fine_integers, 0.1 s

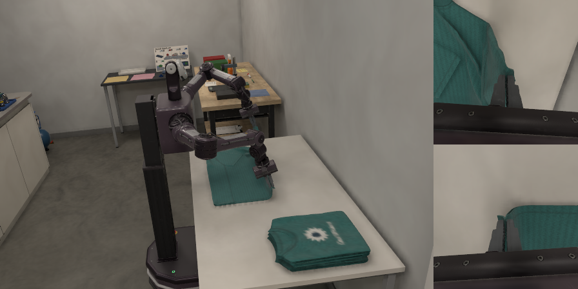R 487 -342 81, 29 0 -96, -96 0 -29, 3. L 509 186 196, 28 0 -96, 96 0 28, 2. Base. Camera 131 -1911 1048, 6 91 -41, 99 -10 -7
48713,-34230,8069,-20596,20636,-3085,349,50889,18634,19588,20643,20659,2938,216,0,0,0

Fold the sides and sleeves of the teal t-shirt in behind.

48489,-34269,8174,-20536,20585,-3125,0,49912,18691,20126,20582,20581,3149,0,1,0,0
